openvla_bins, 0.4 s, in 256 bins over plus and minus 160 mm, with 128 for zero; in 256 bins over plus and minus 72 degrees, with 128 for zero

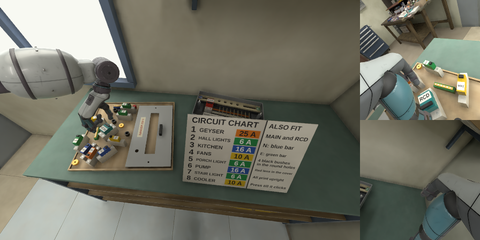R 564 -60 318, 0 62 79, 54 -66 52, 119, tips 21 -14 152, 30 130 154, 6 130 155. L -364 15 642, 0 62 78, 57 -65 51, 46, tips 21 -12 153, 22 -104 155, 9 -54 92. Base. Head 3 52. Camera 622, 0 -62 -79

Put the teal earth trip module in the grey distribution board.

128 128 128 128 128 128 255 128 128 128 128 128 128 128 128 128 128 139 144 129 128 128 67 128 118 128 128 136 128 128 128 128 128 128 128 128 128
